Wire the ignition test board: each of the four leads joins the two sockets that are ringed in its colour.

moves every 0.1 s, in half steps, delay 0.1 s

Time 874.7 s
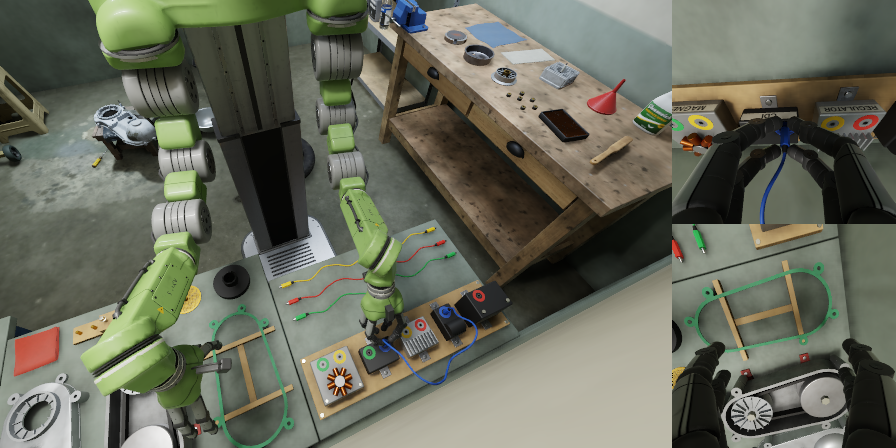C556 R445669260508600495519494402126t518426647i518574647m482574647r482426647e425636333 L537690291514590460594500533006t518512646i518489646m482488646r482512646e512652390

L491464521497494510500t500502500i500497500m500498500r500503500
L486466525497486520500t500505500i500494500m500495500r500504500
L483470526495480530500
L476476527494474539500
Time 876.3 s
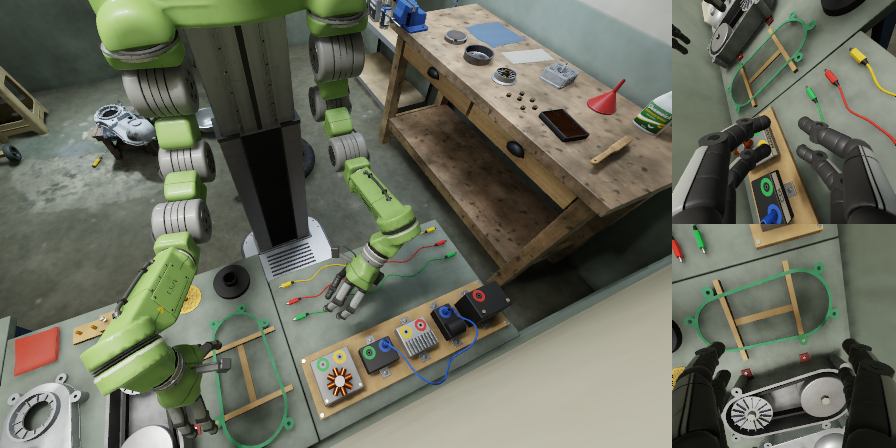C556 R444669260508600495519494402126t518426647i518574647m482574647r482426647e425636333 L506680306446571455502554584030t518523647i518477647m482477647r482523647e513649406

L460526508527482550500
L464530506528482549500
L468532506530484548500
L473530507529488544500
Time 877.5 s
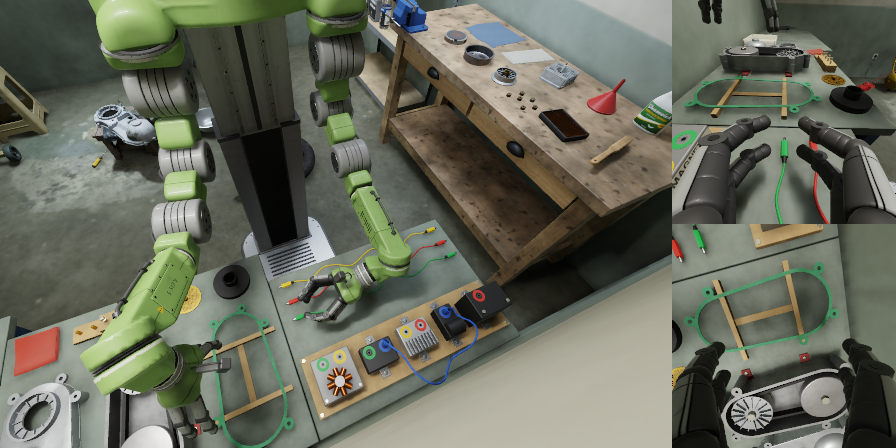C556 R444669260508600495519494402126t518426647i518574647m482574647r482426647e425636333 L491692308416540463459500591030t518523647i518477647m482477647r482523647e515652402

L496514502t500495500i500505500m500505500r500494500
L494522500m500505500
L492530501t500491497i500514495m500513495r500486495
L492534501t500499500i500501500m500501500r500499500
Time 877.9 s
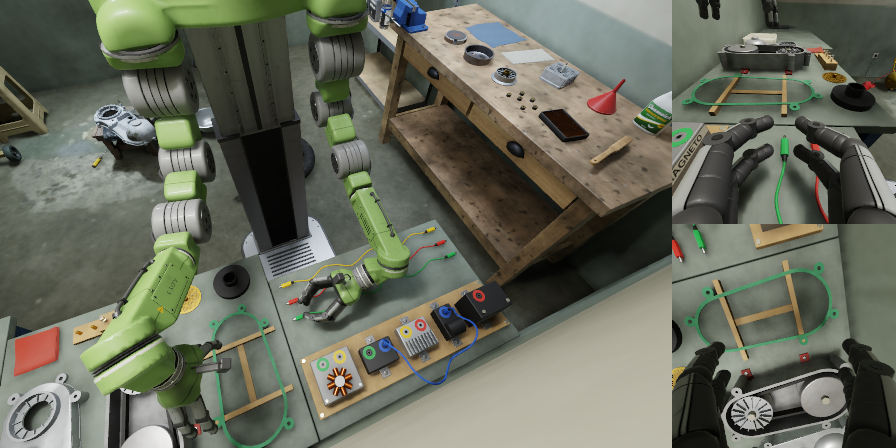C556 R444669260508600495519494402126t518426647i518574647m482574647r482426647e425636333 L490695308416540463459500591021t518519646i518481647m482481647r482519647e515653402

L494530502499500498500
L498522501i500495502
L501514502
Lr500501500
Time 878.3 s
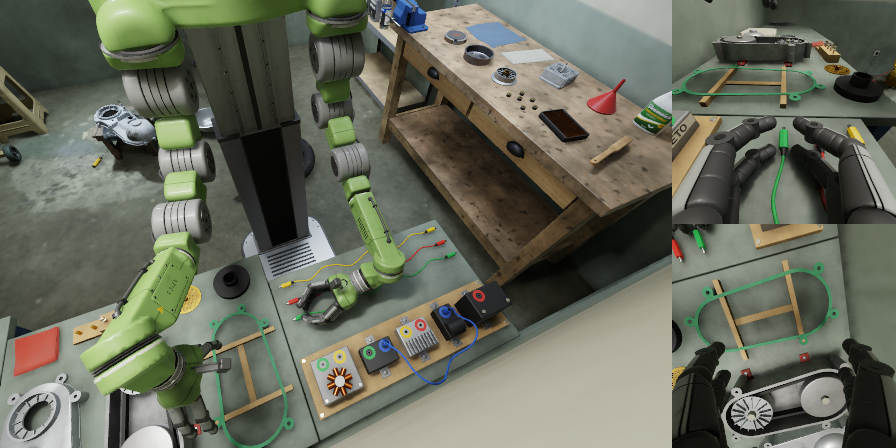C556 R444669260508600495519494402126t518426647i518574647m482574647r482426647e425636333 L489702308416541463460500591018t518517646i518483647m482483647r482517647e515655401

hold
L499500503t500498500i500503500m500503500r500497500
Lt500495500i500505500m500505500r500495500
Li500505500m500505500r500495500
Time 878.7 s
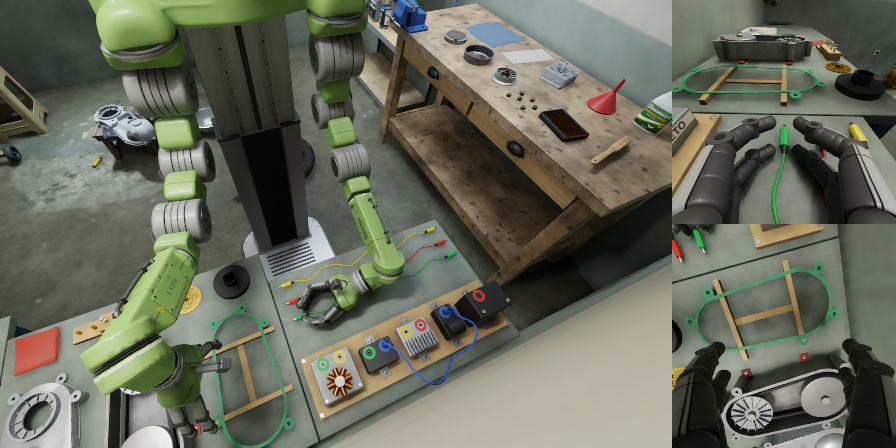C556 R444669260508600495519494402126t518426647i518574647m482574647r482426647e425636333 L489703308417541463459500591016t518516646i518484647m482484647r482516647e515655401

Lt500495500i500505500m500505500r500494500
Lt500495500i500505500m500505500r500494500
Lt500495500i500505500m500505500r500494500
Lt500495500i500505500m500506500r500493499
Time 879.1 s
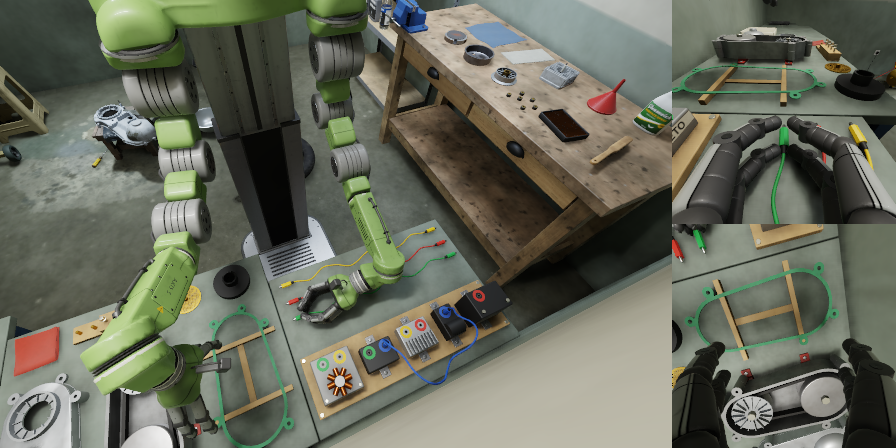C556 R444669260508600495519494402126t518426647i518574647m482574647r482426647e425636333 L489703308417541463459500591003t518510646i518490647m482489647r482511647e515655401

Lt500495500i500505500m500501500r500498499
Lt500497498i500507497m500508496r500490496
Lt500485491i500523486m500525485r500473485
Lt500490494i500516490m500518490r500480490
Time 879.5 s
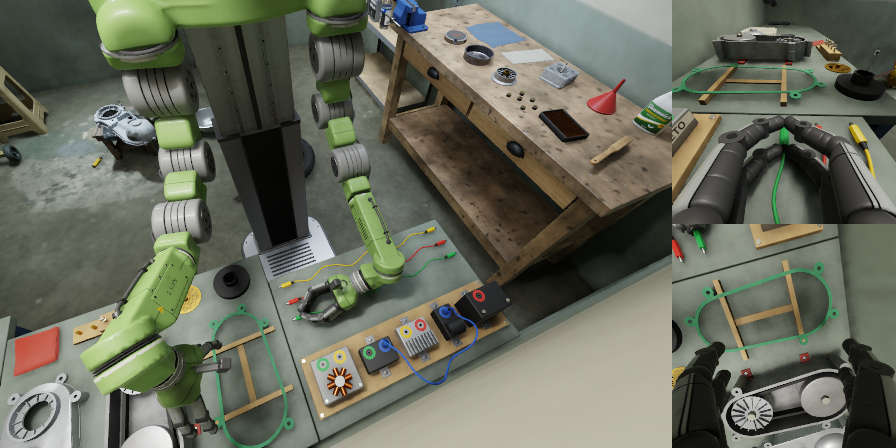C556 R444669260508600495519494402126t518426647i518574647m482574647r482426647e425636333 L489703308417541463459500591000t518506646i518494647m482491647r482510647e515655400

Lt500478487i500532479m500535478r500464477
L501500502t500467475i500545460m500548459r500451458
Lt500465474i500547457m500549456r500449455
Lt500466474m500549456
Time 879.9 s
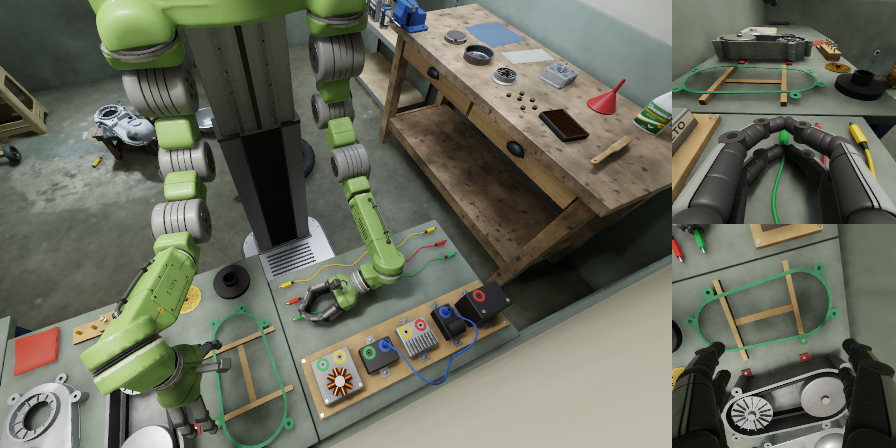C556 R444669260508600495519494402126t518426647i518574647m482574647r482426647e425636333 L489703308417541463459500591000t518505645i518495645m482492646r482509647e515655400

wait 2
L502494499496500495500
L504486498491502489500
L504472494484506476500
L508462493476510467500
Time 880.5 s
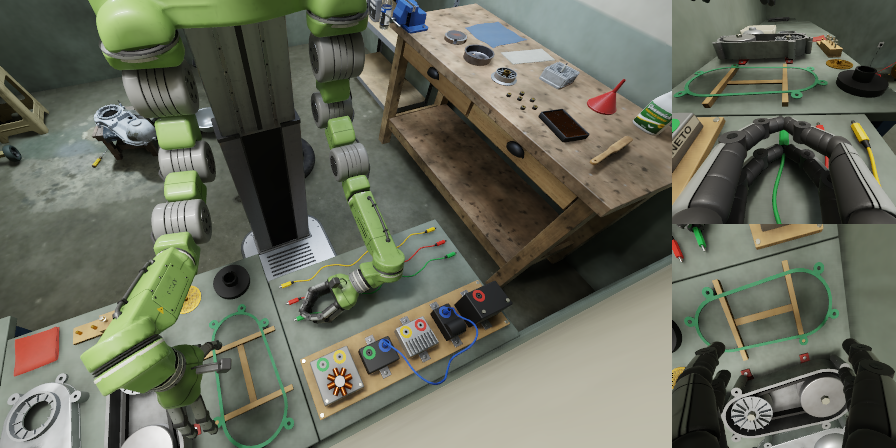C556 R445669260508600495519494402126t518426647i518574647m482574647r482426647e425636333 L489701307419544462461507592000t518504645i518495645m482492646r482508647e515655401

L511454491471512460500
L516454491469514456500
L521454489470518452500
L528456489472520451500
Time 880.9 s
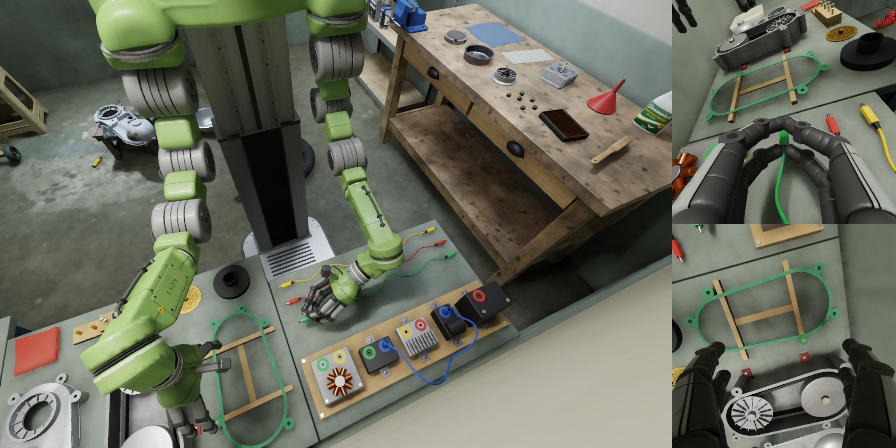C556 R444669260508600495519494402126t518426647i518574647m482574647r482426647e425636333 L493692304431559458477537590000t518504645i518495645m482492646r482508647e513653404

L532458489473522450500
L536462492476524451500
L537464491478524451500
L539468489480526450500
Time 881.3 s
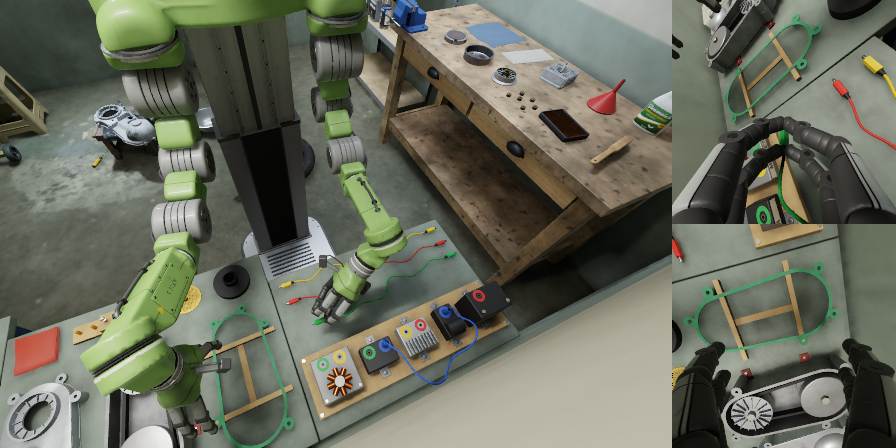C556 R444669260508600495519494402126t518426647i518574647m482574647r482426647e425636333 L501684302448573455509557582000t518504645i518495645m482492646r482508647e512650404

L540474488484528450500
L542478487486528450500
L544480486488530449500
L543484485491530450500
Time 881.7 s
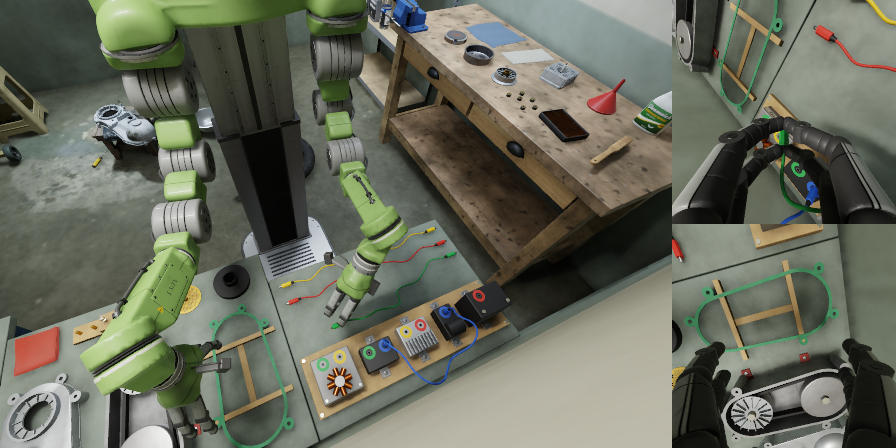C556 R444669260508600495519494402126t518426647i518574647m482574647r482426647e425636333 L510679298469583454547555569000t518504645i518495645m482492646r482508647e512648400

L542488481493532451500
L540492477497532450500
L540496475499532451500
L536500472502532452500
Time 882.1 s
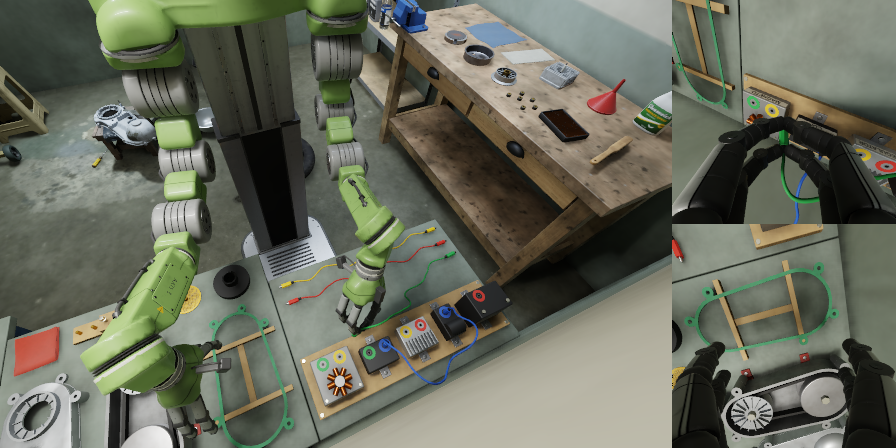C556 R444669260508600495519494402126t518426647i518574647m482574647r482426647e425636333 L520677294490589456579533551000t518504645i518495645m482492646r482508647e512647394

L530502473504530455500
L524504475504526462500
L517504482504518473500
L511502489502512484500
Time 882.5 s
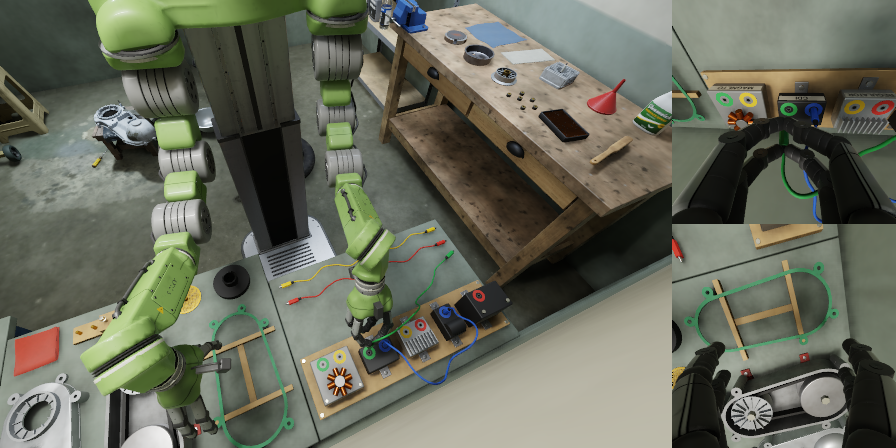C556 R444670260508600495519494402126t518426647i518574647m482574647r482426647e425636333 L527678287509591459594505532000t518504645i518495645m482492646r482508647e511646387

L505500496501506491500
hold
hold
hold
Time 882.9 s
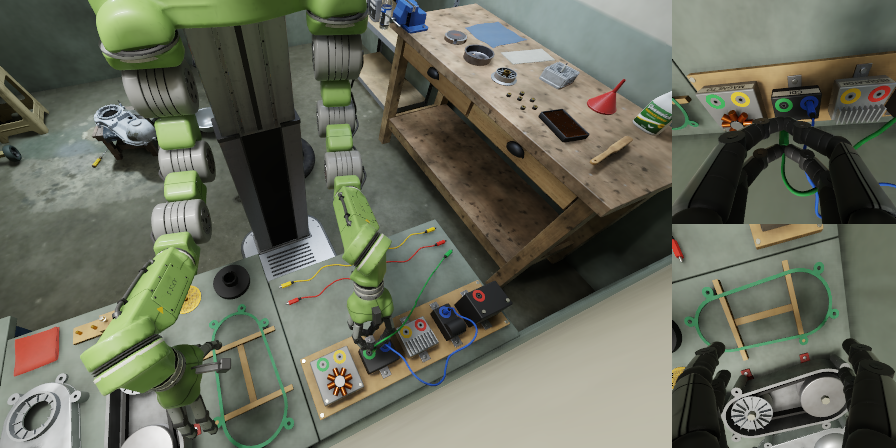C556 R444669260508600495519494402126t518426647i518574647m482574647r482426647e425636333 L528679286513591460596499529000t518504645i518495645m482492646r482508647e510645385

hold
L500506504
L500516504
L500526504
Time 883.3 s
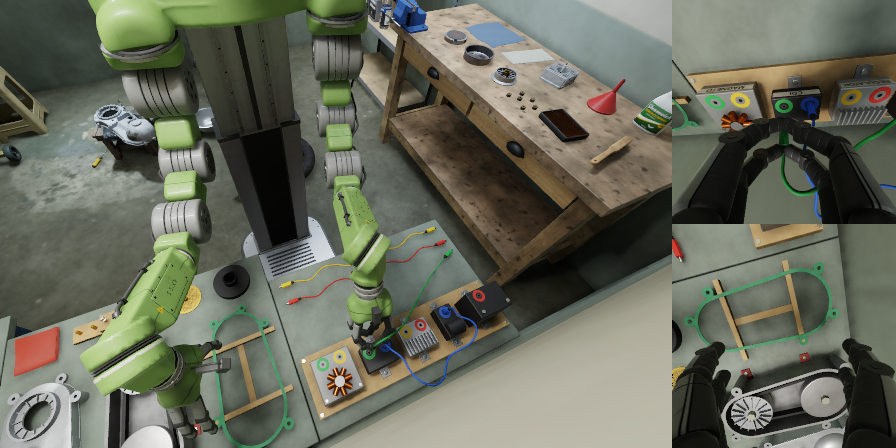C556 R444669260508600495519494402126t518426647i518574647m482574647r482426647e425636333 L528679286513591460596500529000t518504645i518495645m482492646r482508647e510646385

L500534504
L500534504
L500528504
L502518504
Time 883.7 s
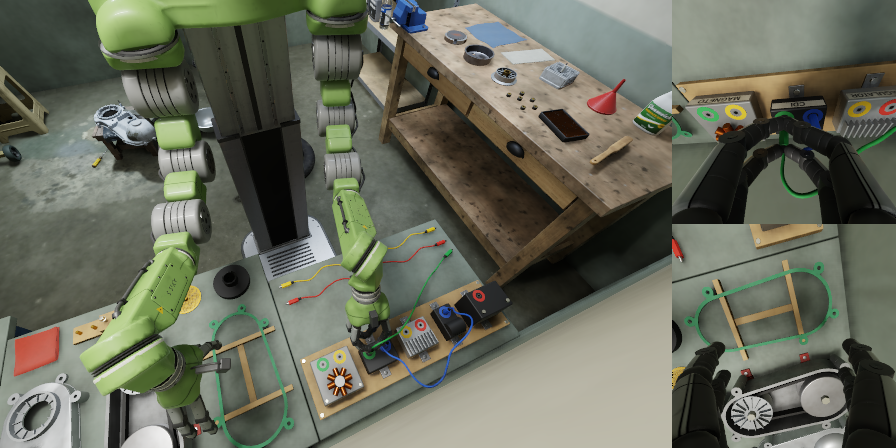C556 R444669260508600495519494402126t518426647i518574647m482574647r482426647e425636333 L528687287513591460596499529000t518504645i518495645m482492646r482508647e510648386

L502514504
L502512504
L502512504
L500516504
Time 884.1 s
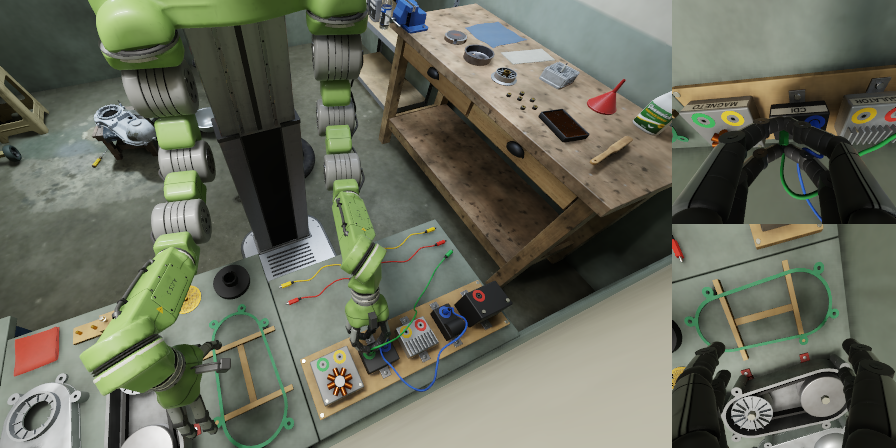C556 R444669260508600495519494402126t518426647i518574647m482574647r482426647e425636333 L528689287513590459596499529000t518504645i518495645m482492646r482508647e510650387

L500520506
L502524506
L502528506
L502530506
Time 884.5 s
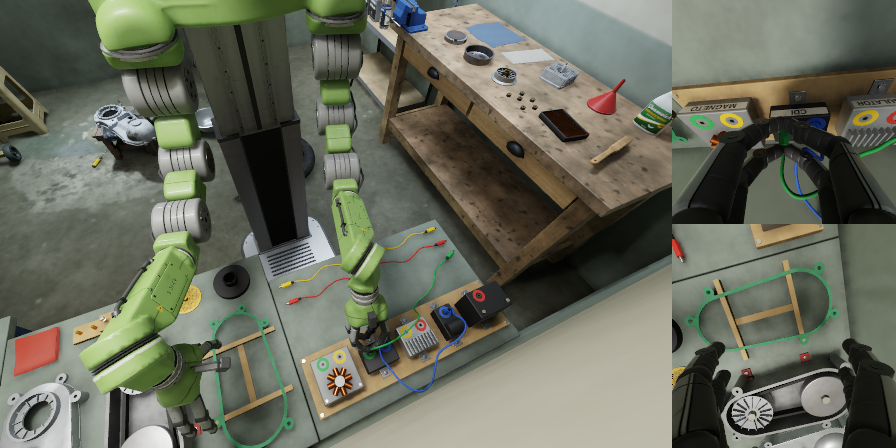C556 R444669260508600495519494402126t518426647i518574647m482574647r482426647e425636333 L528690287513590458596500529000t518504645i518495645m482492646r482508647e510651388

L502524506
hold
hold
hold
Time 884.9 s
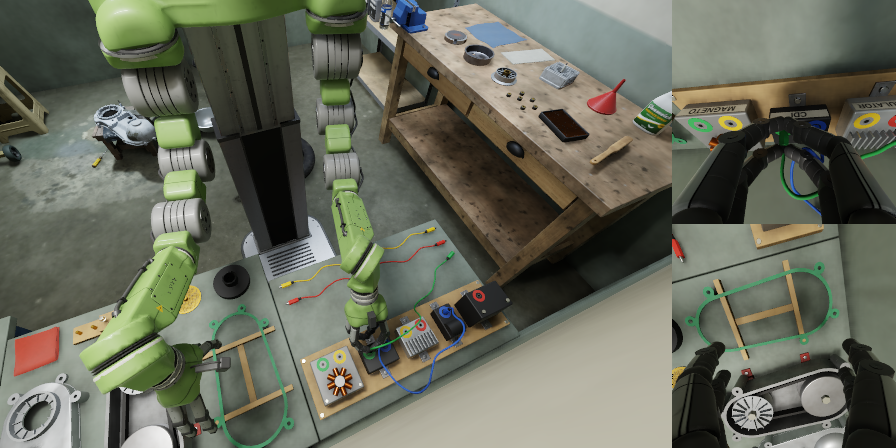C556 R444669260508600495519494402126t518426647i518574647m482574647r482426647e425636333 L528691287513590457596500529000t518504645i518495645m482492646r482508647e510651388

hold
L502508504
L501496502
L499492503
hold
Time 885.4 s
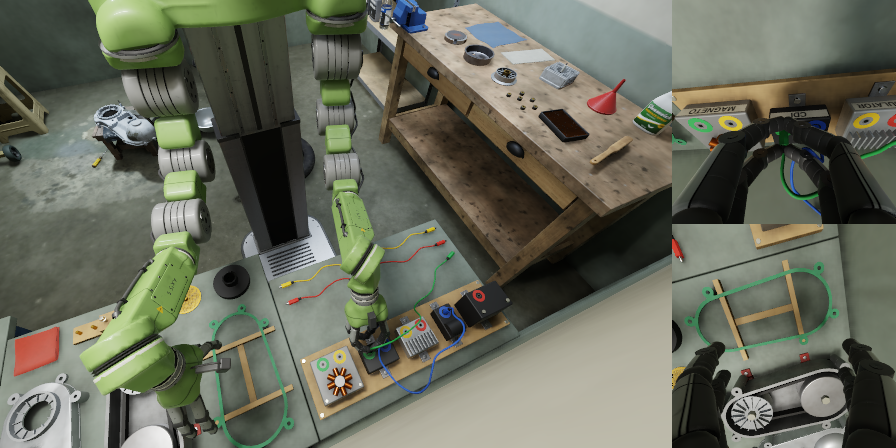C556 R444670260508600495519494402126t518426647i518574647m482574647r482426647e425636333 L528691287513590459596499529000t518504645i518495645m482492646r482508647e510651388

hold
hold
hold
L501496502
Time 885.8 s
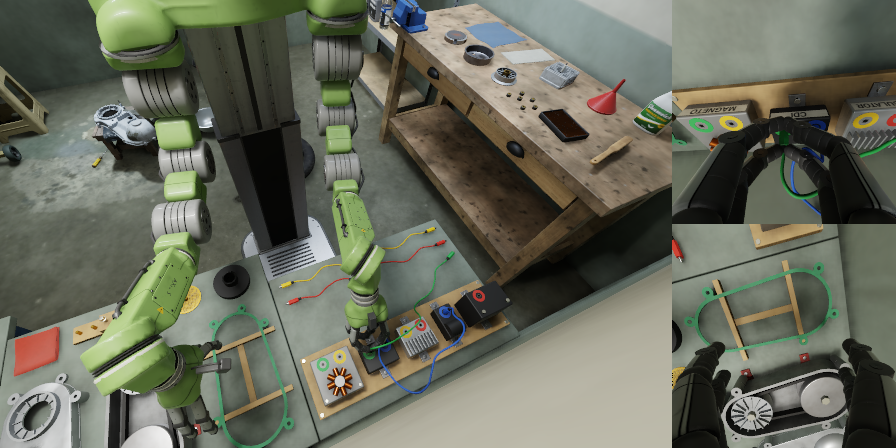C556 R444669260508600495519494402126t518426647i518574647m482574647r482426647e425636333 L527691287513591460596499529000t518504645i518495645m482492646r482508647e510650388

hold
hold
hold
L500502504
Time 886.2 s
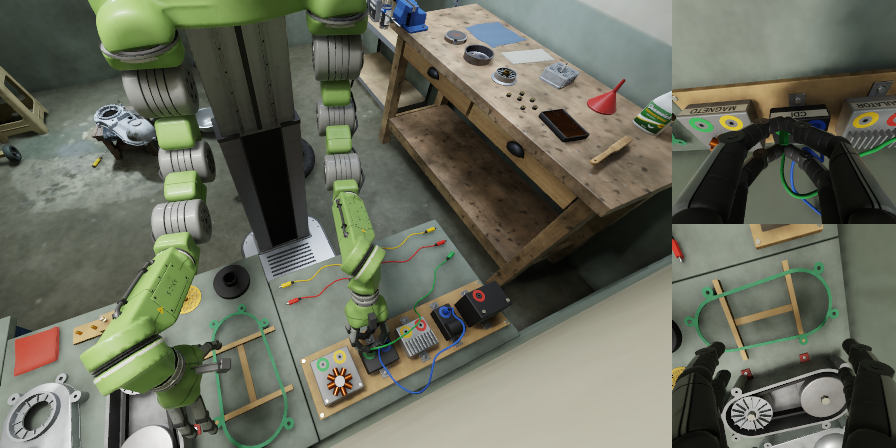C556 R444669260508600495519494402126t518426647i518574647m482574647r482426647e425636333 L528691287513591460596499529000t518504645i518495645m482492646r482508647e510650387

L500510504
L500516506
L500520506
L502518504
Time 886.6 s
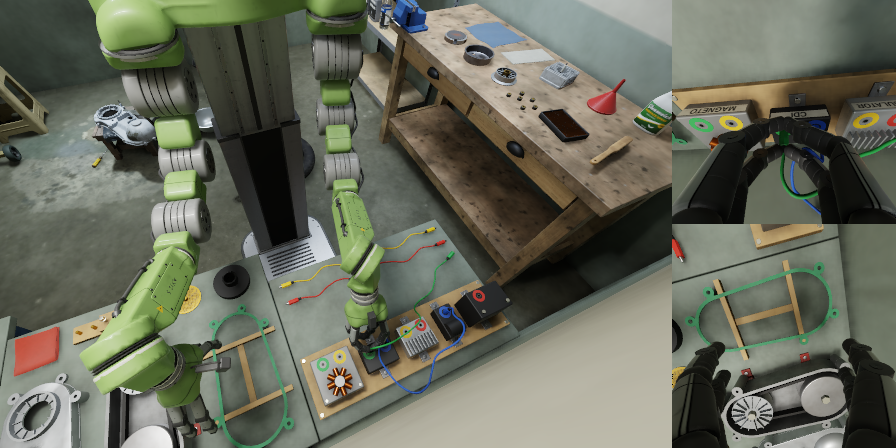C556 R444669260508600495519494402126t518426647i518574647m482574647r482426647e425636333 L527691287513590458596500529000t518504645i518495645m482492646r482508647e510651388

L502510504t500467475i500546458m500549456r500451455
L501506502t500476483i500536472m500540470r500460469
L501502502t500495496i500512493m500515491r500485491
L499500503t500510501i500491500m500494499r500506499
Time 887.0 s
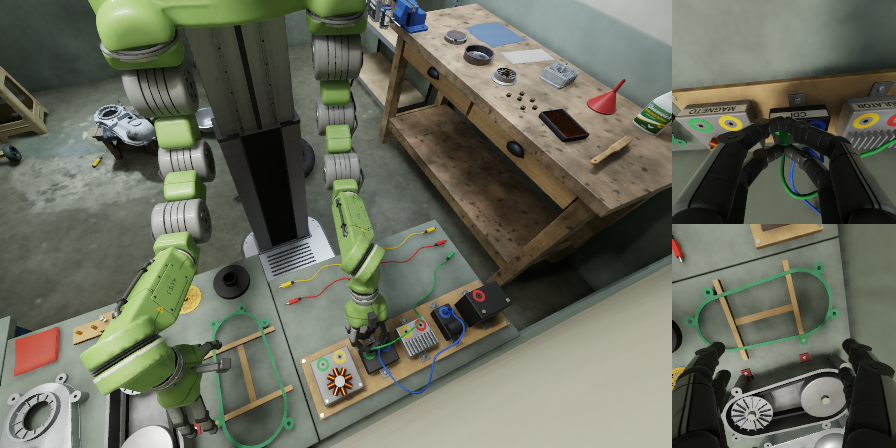C556 R444669260508600495519494402126t518426647i518574647m482574647r482426647e425636333 L528691287513590459596499529000t518504645i518495645m482492646r482508647e510651388

L499498503t500506502i500494501m500497500r500503500
L499490507t500509502i500489502m500491501r500508501
L498480512t500508501i500490502m500491501r500511501
L499470518503502497500r500512500
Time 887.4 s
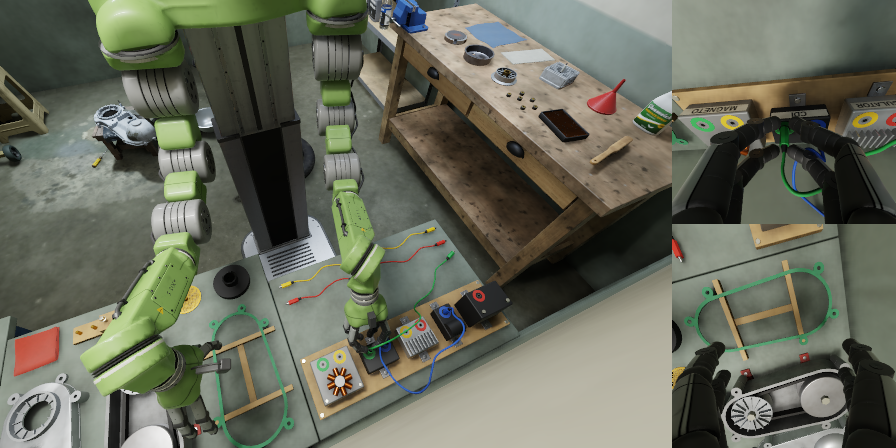C556 R444670260508600495519494402126t518426647i518574647m482574647r482426647e425636333 L527690288513591460596499529011t518514647i518487646m482486646r482513646e509650388

L499464524506504493500t500502500i500498500m500499500r500508500
L504462531514508488500t500505500i500494500m500495500r500510500
L512466540524514479500i500495500r500504500
L525472550534520471500r500500501
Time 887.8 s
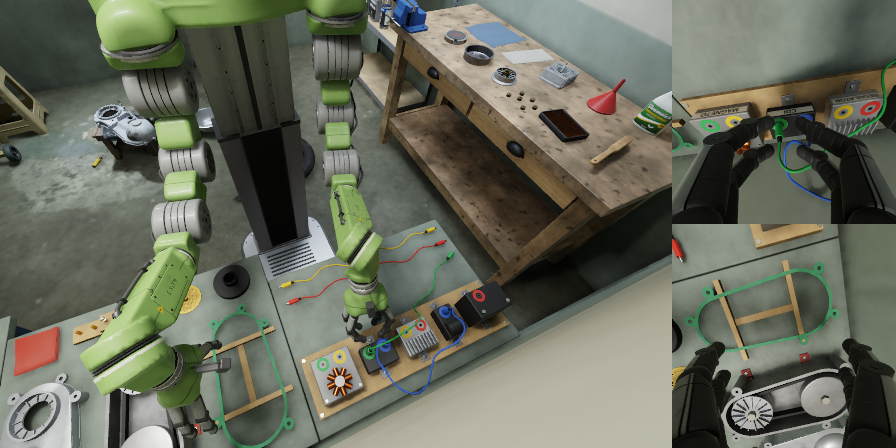C556 R444669260508600495519494402126t518426647i518574647m482574647r482426647e425636333 L528683293518592466597490524024t518520647i518480647m482480646r482525646e509648389

L537480560540524466500r500497500
L555484566545526467500
L570488573546526470500
L583492577547524472500
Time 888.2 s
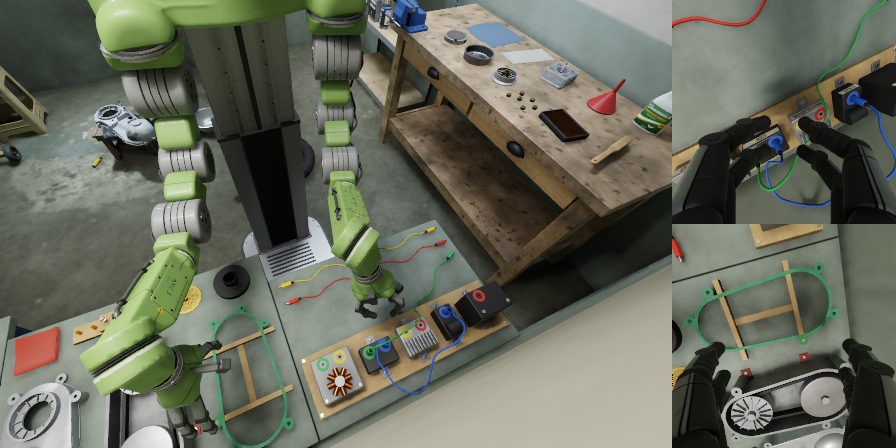C556 R444669260508600495519494402126t518426647i518574647m482574647r482426647e425636333 L538679307535593488593464499029t518523647i518477647m482477647r482523647e508644387

L589500576550524473500
L593504575549522478500
L592508573549520482500
L591514571550518484500
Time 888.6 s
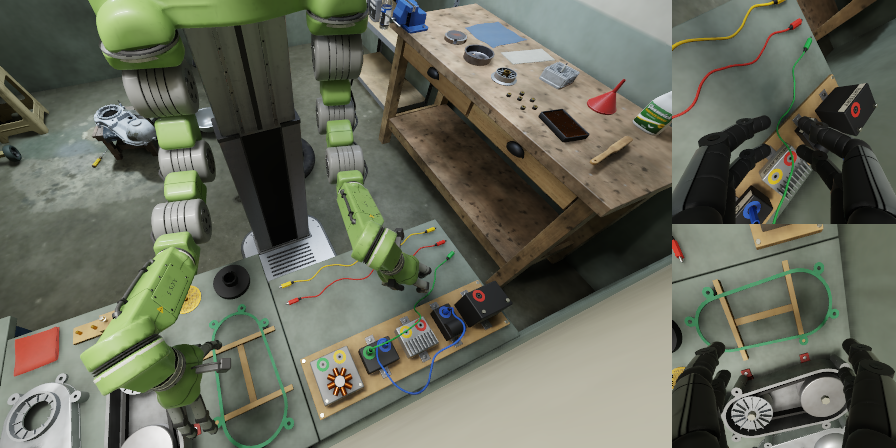C556 R444669260508600495519494402126t518426647i518574647m482574647r482426647e425636333 L557678323551585512584455469029t518523647i518477647m482477647r482523647e511645389

L591518569552518485500
L590522567555516486500
L586526564556516490500
L579534561558514494500
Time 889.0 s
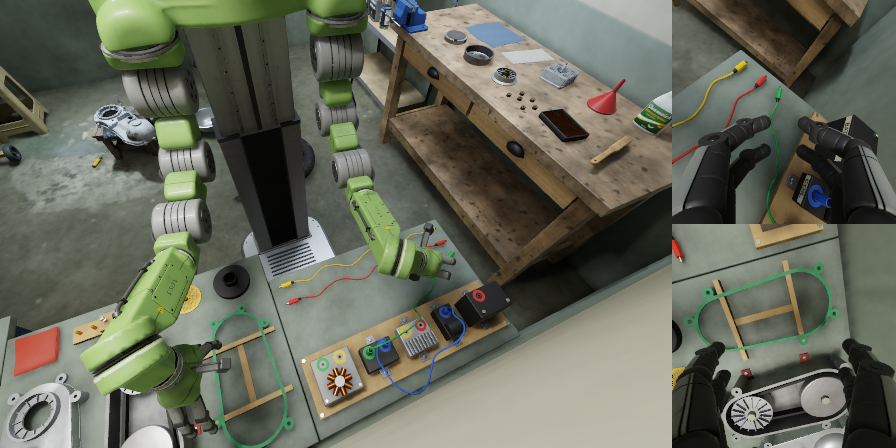C556 R444669260508600495519494402126t518426647i518574647m482574647r482426647e425636333 L577682338561571536574465443029t518523647i518477647m482477647r482523647e516648389

L568538557558512494500
L551538546554510495500
L537536537547508498500
L523528525534506499500
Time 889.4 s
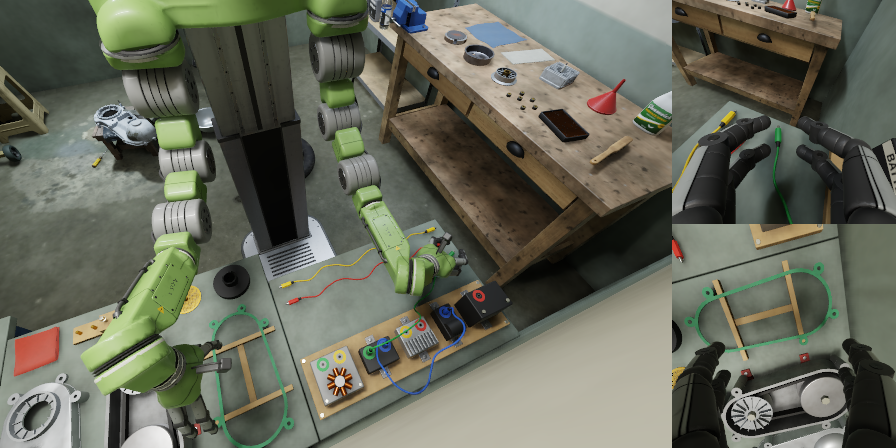C556 R445669260508600495519494402126t518426647i518574647m482574647r482426647e425636333 L590690349566550556568490428029t518523647i518477647m482477647r482523647e521652387

Re501498497 L510516515521504498500e506510489
L503508507510502498500
hold
hold
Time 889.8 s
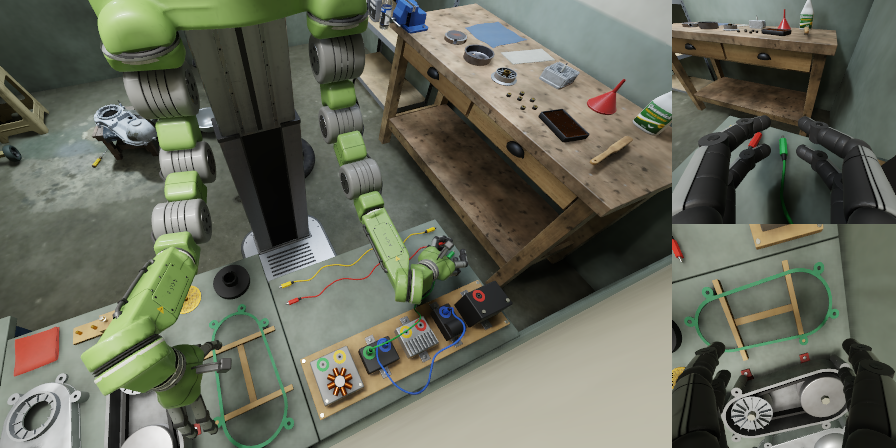C556 R444669260508600495519494402126t518426647i518574647m482574647r482426647e425636333 L593693352568541561567500426029t518523647i518477647m482477647r482523647e522654385

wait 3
L502504504500498500500t500495500i500505500m500505500r500495500
L504512505500494500500
L507522506500492500500m500505500
L509530507498490501500t500492497i500512496m500511496r500489496
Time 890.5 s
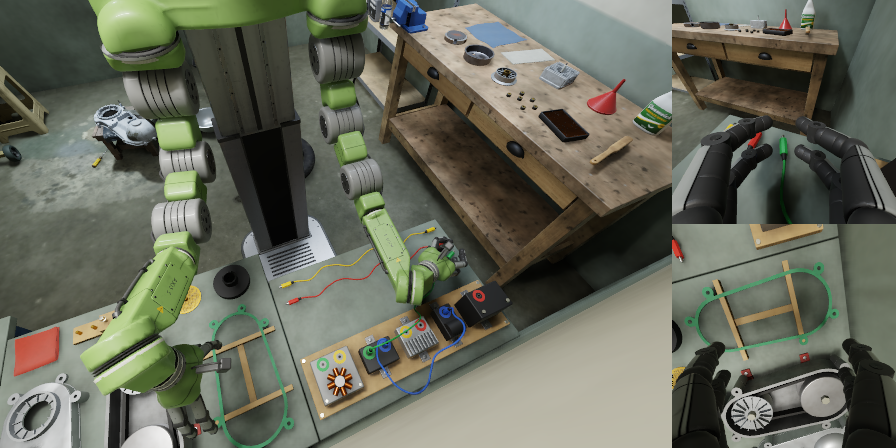C556 R444669260508600495519494402126t518426647i518574647m482574647r482426647e425636333 L593694352567541562568500426025t518520647i518479647m482479647r482521647e523653383

L509532505498492501500t500499500i500501500m500501500r500499500
L506528504500494500500t500501501
L502520504
L499512503
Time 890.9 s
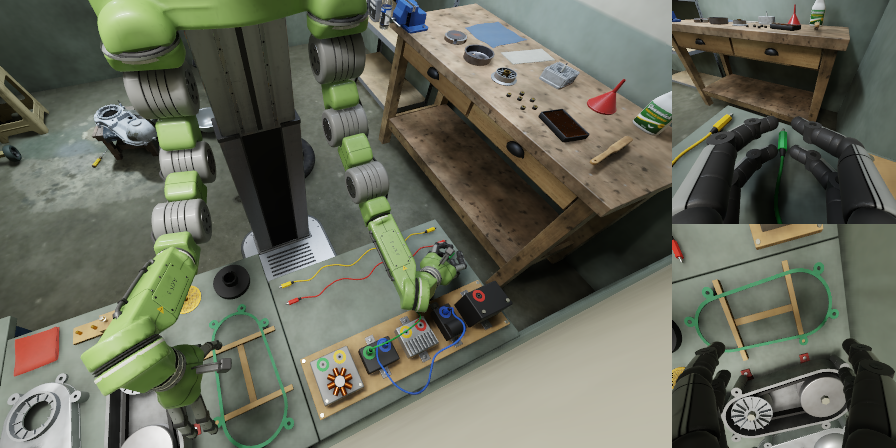C556 R445669260508600495519494402126t518426647i518574647m482574647r482426647e425636333 L595701353563541566573500431015t518516646i518485646m482484646r482516646e526651379

L499506503
hold
hold
Lt500497500i500503500m500502500r500498500
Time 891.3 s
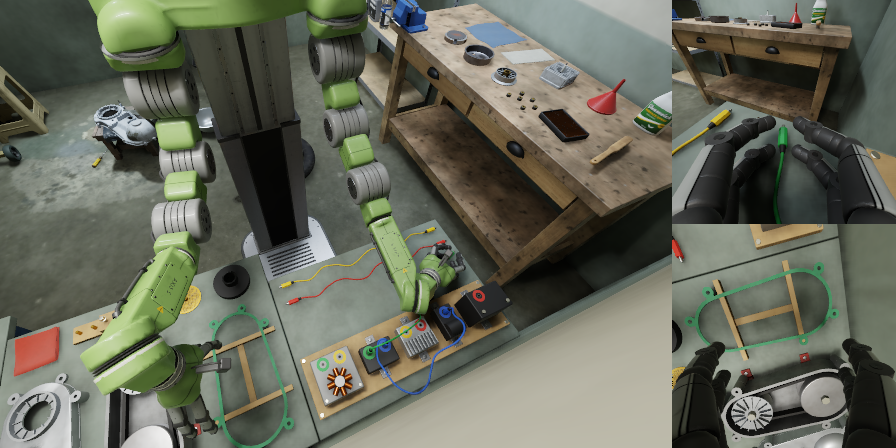C556 R444669260508600495519494402126t518426647i518574647m482574647r482426647e425636333 L595703353563541566573500431018t518517647i518483647m482483646r482517646e527651378

Lt500495500i500505500m500504500r500495500
Lt500494500i500505500m500505500
Lt500494500i500505500m500505500r500495500
Lt500495500i500505500m500505500r500495500
Lt500495500i500506500m500505500r500495500
